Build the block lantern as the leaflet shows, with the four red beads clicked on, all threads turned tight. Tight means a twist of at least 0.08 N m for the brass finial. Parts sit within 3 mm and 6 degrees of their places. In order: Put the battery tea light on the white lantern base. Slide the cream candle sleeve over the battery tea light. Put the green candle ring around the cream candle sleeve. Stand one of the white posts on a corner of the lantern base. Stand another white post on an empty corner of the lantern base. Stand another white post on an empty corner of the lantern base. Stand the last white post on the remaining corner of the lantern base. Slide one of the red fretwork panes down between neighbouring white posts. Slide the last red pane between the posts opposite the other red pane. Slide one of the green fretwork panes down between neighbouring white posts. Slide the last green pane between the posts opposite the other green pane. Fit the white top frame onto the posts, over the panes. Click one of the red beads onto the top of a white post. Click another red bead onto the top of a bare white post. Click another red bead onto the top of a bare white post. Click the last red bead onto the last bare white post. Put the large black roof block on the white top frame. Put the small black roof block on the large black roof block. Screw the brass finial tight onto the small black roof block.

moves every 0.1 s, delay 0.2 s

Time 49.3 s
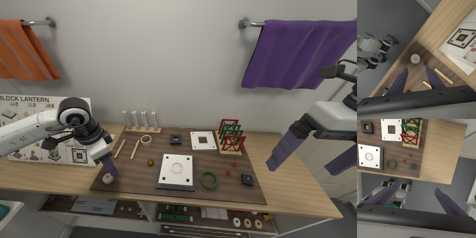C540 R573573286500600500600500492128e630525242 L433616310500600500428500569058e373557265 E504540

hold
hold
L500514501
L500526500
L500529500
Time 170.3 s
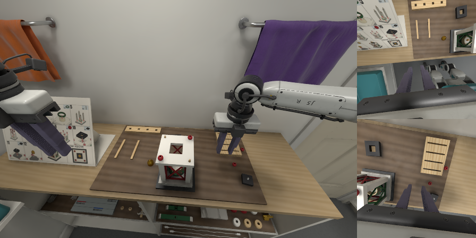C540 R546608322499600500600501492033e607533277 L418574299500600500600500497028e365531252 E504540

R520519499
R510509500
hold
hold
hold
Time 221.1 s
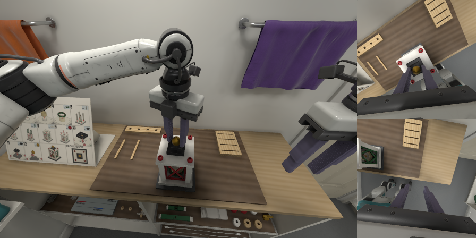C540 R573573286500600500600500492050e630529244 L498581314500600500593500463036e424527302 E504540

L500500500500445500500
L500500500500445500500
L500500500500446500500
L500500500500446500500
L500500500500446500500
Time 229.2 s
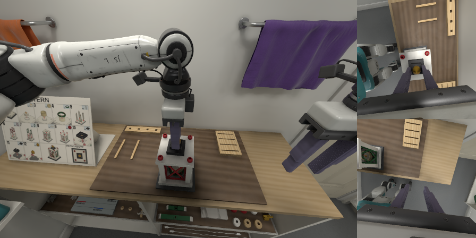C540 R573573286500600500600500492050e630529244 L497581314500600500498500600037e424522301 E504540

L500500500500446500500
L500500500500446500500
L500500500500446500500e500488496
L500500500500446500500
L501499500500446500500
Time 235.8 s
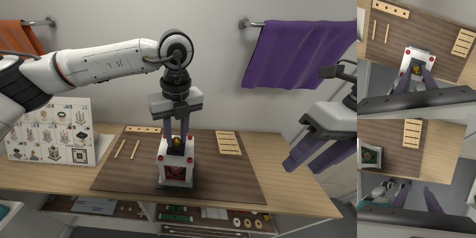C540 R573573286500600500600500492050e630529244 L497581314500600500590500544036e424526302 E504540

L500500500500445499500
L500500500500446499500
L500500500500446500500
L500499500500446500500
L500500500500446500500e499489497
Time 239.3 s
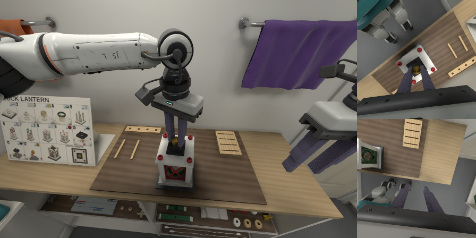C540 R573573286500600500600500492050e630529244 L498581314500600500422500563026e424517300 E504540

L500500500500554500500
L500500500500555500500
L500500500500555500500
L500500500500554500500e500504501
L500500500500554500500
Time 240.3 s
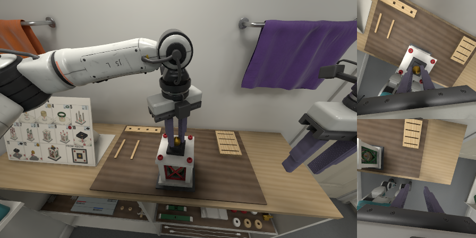C540 R573573286500600500600500492050e630529244 L497581314500600500592500539026e424526302 E504540

L500500500500555500500
L500501500500554500500e500501500
L500501500500552500500
L500500500500544500500
L500500500500532500500
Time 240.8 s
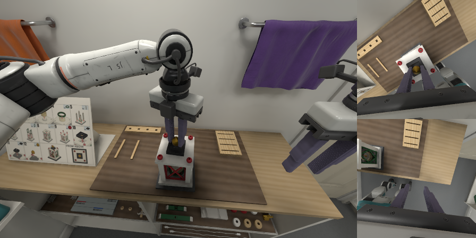C540 R573573286500600500600500492050e630529244 L497581314500600500581500441028e424528302 E504540

L500500500500517500500
hold
hold
L500500500500498500500
L500500500500496500500
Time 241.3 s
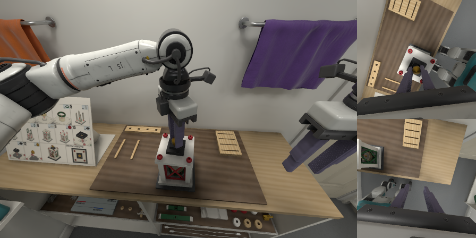C540 R573573286500600500600500492050e630529244 L497581314500600500544500410027e425529302 E504540

L500500500500494500500
L500500500500494500510
L500500500500496500500
hold
hold
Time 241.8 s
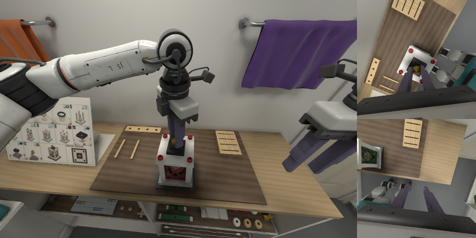C540 R573573286500600500600500492050e630529244 L497581314500600500551500414026e425529302 E504540

hold
hold
L500498500
L500488500
L499477500e501481497
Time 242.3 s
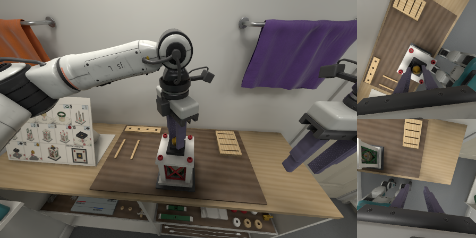C540 R573573286500600500600500492050e630529244 L497581314500600500552500414036e425529302 E504540

L495471499e496472494
L488471498
L472477495
L457485493500500500540
L449489492500500500540
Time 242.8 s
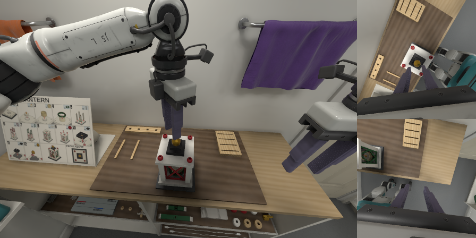C540 R573574286500600500600500492050e630530244 L493569313500600500552500414036e423520300 E504540

L450491491500500501540e455492478
L460493492500500501540e464490479
L473495495499500501519e477497486
L486498498
hold
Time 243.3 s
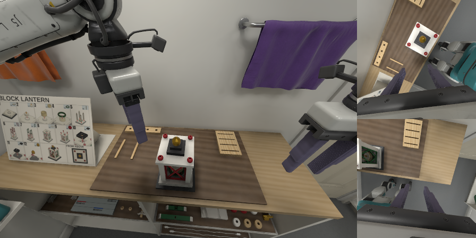C540 R573573287500600500600500492050e630530244 L469563309500600501552500414076e401518291 E504540

L500499500500500500500
hold
hold
hold
hold
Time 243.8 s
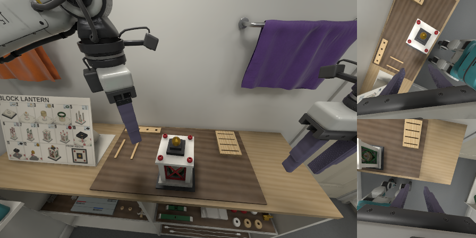C540 R573573286500600500600500492050e630529244 L467563309500600500552500414080e398518289 E504540

hold
hold
hold
hold
hold
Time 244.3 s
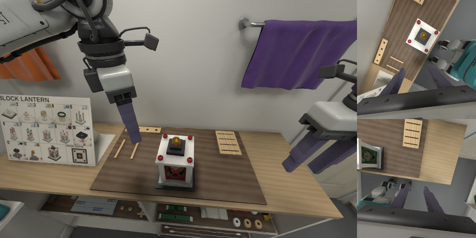C540 R573573286500600500600500492050e630529244 L467563309500600500552500414080e398518289 E504540

hold
hold
hold
hold
hold
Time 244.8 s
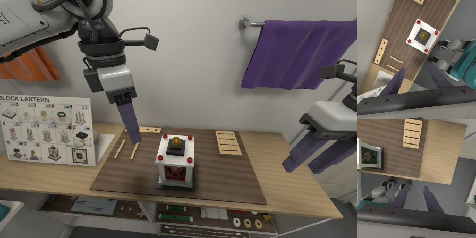C540 R573573286500600500600500492050e630529244 L467563309500600500552500414080e398518289 E504540

done
